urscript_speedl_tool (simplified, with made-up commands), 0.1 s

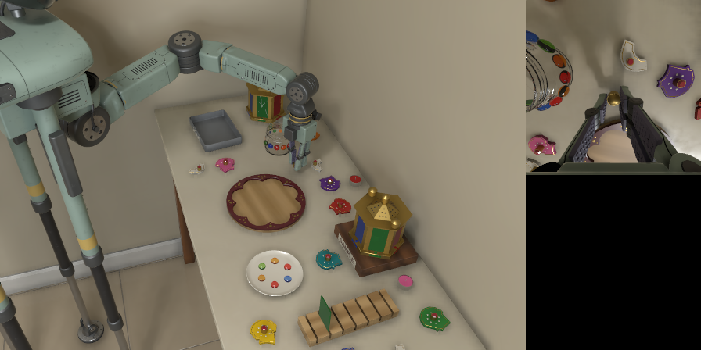R 116 955 1162, 0 100 0, 72 0 -70, 19. Base. Camera 1775, 1 66 75, 100 -2 0

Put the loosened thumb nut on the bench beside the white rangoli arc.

speedl(in_tool([0.003, 0.000, 0.033, 0.00, 0.00, 0.00]), a=5)
rq_move(233)
set_base([0.000, 0.000, 0.00])
